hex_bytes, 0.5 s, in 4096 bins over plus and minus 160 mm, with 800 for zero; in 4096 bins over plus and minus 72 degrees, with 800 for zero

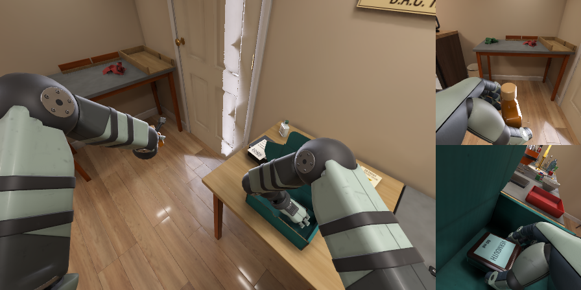R 282 637 294, 31 90 30, 68 1 -73, 50, tips 13 9 105, 17 71 105, 4 72 105, -11 66 103. L -242 476 532, 29 65 70, 92 1 -39, 50, tips 13 -8 104, 18 -69 105, 3 -71 105, -10 -71 102. Base. Head 7 45. Camera 663, 0 71 71, 100 0 0

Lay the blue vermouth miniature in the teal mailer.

87F8036EC8008008004E68017968058028547FD80084A8017F884D7FA801800806800800800919800800800800800800800800800800800800800800800800800
